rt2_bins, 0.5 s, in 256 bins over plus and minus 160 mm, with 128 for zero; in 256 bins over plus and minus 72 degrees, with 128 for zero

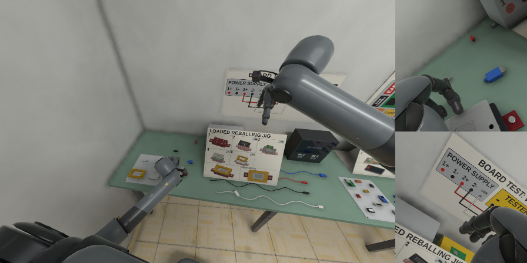R 597 -88 475, 0 0 -100, 100 0 0, 96, tips 17 -13 122, 29 106 124, 6 107 125, -18 107 121. L 526 281 44, 2 2 -100, -96 -28 -2, 28, tips 17 -16 110, 27 -76 110, 6 -44 66, -13 -42 59. Base. Camera 131 24 742, 72 22 -66, 29 -96 0

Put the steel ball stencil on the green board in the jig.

0 128 128 128 128 128 128 0 128 128 128 128 128 128 128 128 128 128 128 128 131 126 119 122 129 129 187 128 128 128 128 128 128 128 128 128 128 128 128 128 128 128
